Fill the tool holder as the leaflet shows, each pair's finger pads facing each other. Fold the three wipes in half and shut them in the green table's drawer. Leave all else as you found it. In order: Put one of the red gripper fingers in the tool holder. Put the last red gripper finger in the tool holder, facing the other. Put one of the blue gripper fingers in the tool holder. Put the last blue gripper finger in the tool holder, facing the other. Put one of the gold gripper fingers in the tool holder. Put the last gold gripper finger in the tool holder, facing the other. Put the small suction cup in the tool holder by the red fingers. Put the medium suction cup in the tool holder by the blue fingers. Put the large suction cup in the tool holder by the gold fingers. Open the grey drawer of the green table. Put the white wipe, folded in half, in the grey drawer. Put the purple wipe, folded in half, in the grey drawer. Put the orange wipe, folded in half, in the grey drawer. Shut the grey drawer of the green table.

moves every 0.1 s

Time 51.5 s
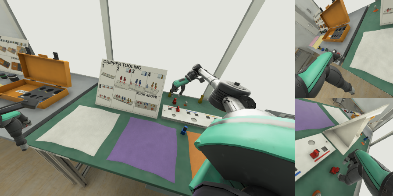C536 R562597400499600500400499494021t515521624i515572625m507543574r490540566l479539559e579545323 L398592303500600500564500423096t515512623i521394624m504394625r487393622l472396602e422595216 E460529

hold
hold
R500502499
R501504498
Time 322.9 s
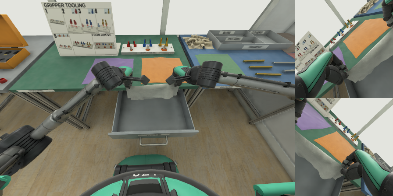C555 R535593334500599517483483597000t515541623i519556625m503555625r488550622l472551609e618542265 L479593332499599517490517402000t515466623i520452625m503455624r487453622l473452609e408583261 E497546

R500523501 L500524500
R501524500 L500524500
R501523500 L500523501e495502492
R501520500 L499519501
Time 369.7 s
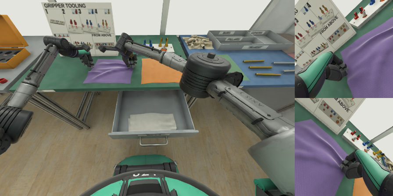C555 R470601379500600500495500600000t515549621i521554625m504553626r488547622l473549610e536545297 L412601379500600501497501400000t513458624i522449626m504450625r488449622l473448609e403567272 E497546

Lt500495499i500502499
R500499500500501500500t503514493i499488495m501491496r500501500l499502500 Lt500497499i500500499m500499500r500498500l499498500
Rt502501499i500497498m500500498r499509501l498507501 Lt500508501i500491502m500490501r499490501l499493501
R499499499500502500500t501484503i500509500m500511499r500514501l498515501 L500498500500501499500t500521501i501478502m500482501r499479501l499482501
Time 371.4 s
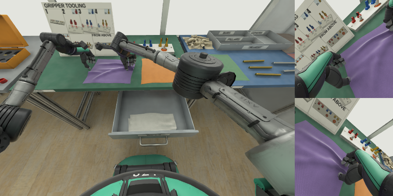C555 R469600378500600499506501600029t515525624i521569625m504569625r487569621l472571609e530544296 L413598379500600501491501400044t515483624i521424625m504424625r488423622l472421610e402565272 E497546

R500502499
R500504500
R500505500
R500505500
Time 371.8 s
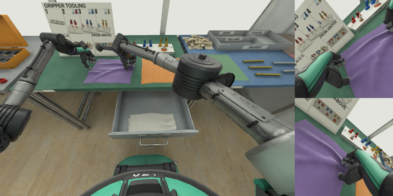C555 R469602378500600499506501600029t515525624i521569625m504569625r487569621l472571609e530545296 L413598379500600501491501400044t515483624i521424625m504424625r488423622l472421610e402565272 E497546

R500504499
R500503499
R500503500
hold
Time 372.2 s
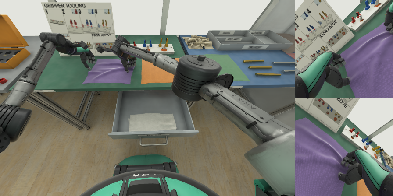C555 R469604378500600499506501600029t515525624i521568625m504569625r487569621l472571609e530546295 L413598379500600501491501400044t515483624i521424625m504424625r488423622l472421610e402565272 E497546

Rr500499500l500499500
Rt500505500i500498500m500499500r500495500l500495500
Rt501509498i499496499m500498499
Rt501511498i499494499m500497500
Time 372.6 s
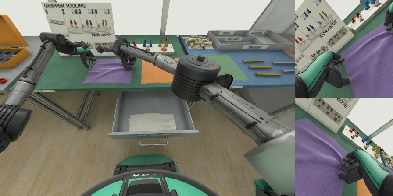C555 R469604378500600499506501600022t516530623i521567625m504568624r487565621l472567609e530546295 L413598379500600501491501400044t515483624i521424625m504424625r488423622l472421610e402565272 E497546

R500501500t500507499i500495499r500498500l500498500
R500501501t499493502i500503501m500502501r500505500l500505500
Rt499490502i501506501
Ri500507501
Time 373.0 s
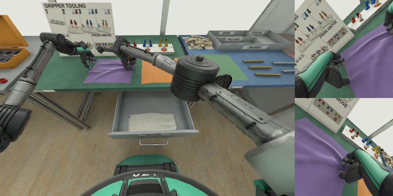C555 R469604379500600499506501600023t515529624i521567625m504568625r487569621l472571609e529546295 L413598379500600501491501400044t515483624i521424625m504424625r488423622l472421610e402565273 E497546

Rt500493501i500506501m500503501
Rt500494501i500505501
Rt500494501m500503501
R500500500t500494501
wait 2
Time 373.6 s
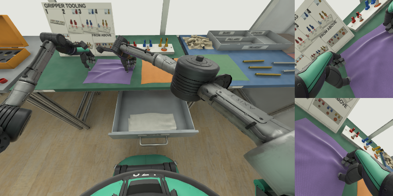C555 R469604379500600499506501600031t515523625i521570626m504569625r487569621l472571609e529546295 L413598379500600501491501400044t515483624i521424625m504424625r488423622l472421610e402565272 E497546

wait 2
Rt500503500i500497500m500497500r500497500l500496500
Rt500506500i500495500m500495500r500495500l500495500
Ri500494500m500495500l500495500
Rt500507500i500494500m500494500r500496500l500497500
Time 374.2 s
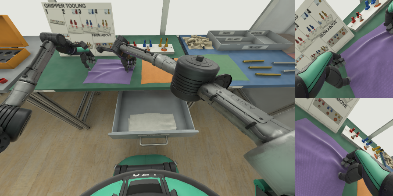C555 R468603379500600499506501600026t515525625i521566626m504566626r487565621l472567609e529546295 L413598379500600501491501400044t515483624i521424625m504424625r488423622l472421610e402565272 E497546

Rt501510498i500495499m500498499r500495500l500495500
Rt502521494i500490497m500495498r500494500l500495500
Rt503528490i499487495m500493497r500495500l501495500
Rt501517494i500491497m500494498
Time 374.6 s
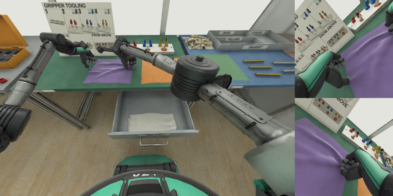C555 R469604379500600499506501600000t516543621i520557623m504559623r487559621l472561609e529546295 L413598379500600501491501400044t515483624i521424625m504424625r488423622l472421610e402565272 E497546

Rt500506498i500496499m500498500r500498500l500498500
Rt500502500i500498500r500498500l500498500
Rt500499501i500499501m500500501
Rt499497501
R500499500t499493502i500504501m500504501r500504501l500504500
R500499500501500500500t499485502i500511501m500510501r500511501l499511500
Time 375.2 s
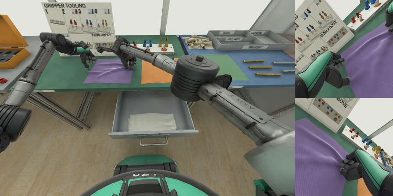C555 R469604379500600499506501600003t516540622i521557625m504560625r487557622l473559609e529546295 L413598379500600501491501400044t515483624i521424625m504424625r488423622l472421610e402565272 E497546

R500498499502500500500t499482502i500515501m500512501r500515500l500511500
R501498499502500500500t500485501m500509500r500512499l500510500
R501497500502500500500m500505500l501507500
hold
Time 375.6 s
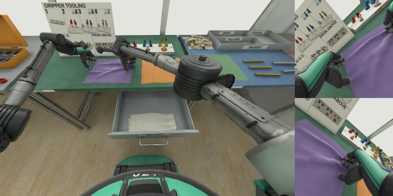C555 R469603379500600502506498600034t515522624i521572626m504572625r487572621l472572609e531546296 L413598379500600501491501400044t515483624i521424625m504424625r488423622l472421610e402565272 E497546

R500498499501500500500
R500498499501500500500l500501500
hold
hold
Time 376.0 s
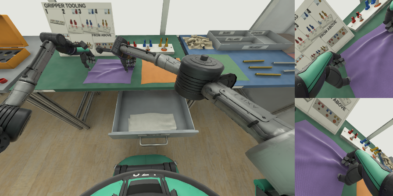C555 R469602379500600503506497600036t515521624i521572626m504572625r487573621l473574609e532546296 L413598379500600501491501400044t515483624i521424625m504424625r488423622l472421610e402565272 E497546

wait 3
R500501499
R500503499
R501502499
hold
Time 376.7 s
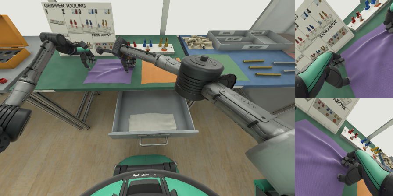C555 R469603378500600503506497600036t515521624i521572626m504572625r487573621l473575609e532546296 L413598379500600501491501400044t515483624i521424625m504424625r488423622l472421610e402565272 E497546

hold
hold
R500502500
R500503500
hold
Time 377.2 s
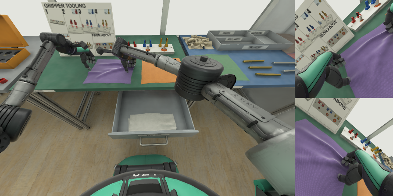C555 R469603379500600503506497600036t515521624i521572626m504572625r487573621l473575609e532547296 L413598379500600501491501400044t515483624i521424625m504424625r488423622l472421610e402565272 E497546

hold
Rt500502500i500496500m500497500r500498500l500498500
R500502500t500504500i500494500m500495500r500496500l500496500
Ri500494500m500495500r500496500l500496500
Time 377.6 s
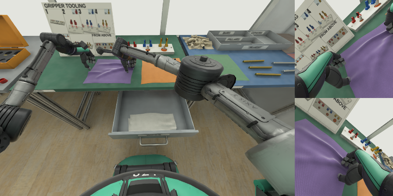C555 R469603378500600503506497600031t515522624i521568626m504569625r487570621l473572609e532547296 L413598379500600501491501400044t515483624i521424625m504424625r488423622l472421610e402565272 E497546

Rt500505500i500494500m500495500r500496500l500496500
Ri500494500m500495500r500496500l500495500
Rt500505500i500494500m500495500r500496500l500495500
Rt500506500i500493500m500495500r500496500l500495500
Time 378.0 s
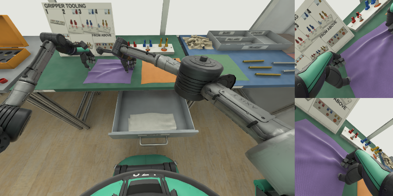C555 R469603378500600503506497600024t514523625i521561626m504563625r487565621l472566609e532547296 L413598379500600501491501400044t515483624i521424625m504424625r488423622l472421610e402565273 E497546

Rt501503500i500493500m500495500r500496500l500495500
Rt501502500i500493500m500495500r500496500l500495500
Ri500493500m500495500r500496500l500494500
Ri500493499m500495500r500496500l500494500
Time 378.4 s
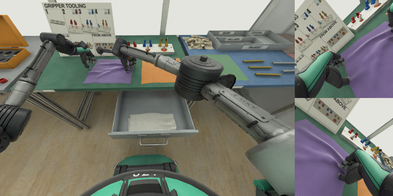C555 R469603378500600503506497600017t515523625i521553626m504557626r487560621l472560609e532547296 L413598379500600501491501400044t515483624i521424625m504424625r488423622l472421610e402565273 E497546

Ri500493498m500495500r500496500l500494500
Rm500494499r500496500l500494500
Rm500494499r500495500l500494500
Rm500495500r500495500l500494500
